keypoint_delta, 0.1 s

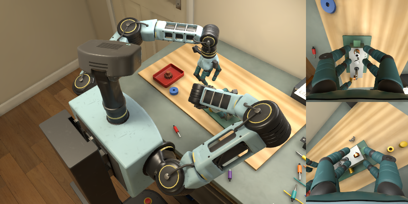R 220 905 767, 57 72 38, 13 38 -92, 30, tips 19 -23 131, 19 23 131, -19 23 131, -19 -23 131. L 153 898 916, 0 100 0, 82 0 57, 27, tips 19 21 131, 19 -22 131, -19 -22 131, -19 22 131. Base. Camera 1033, -7 75 66, 100 9 0

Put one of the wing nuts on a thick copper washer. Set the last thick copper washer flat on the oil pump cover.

R490513496506481515524478508i500501500m500500500r500500500 L500500500504500503497500498t500500500i500501500m500500500r500499500 B500500500
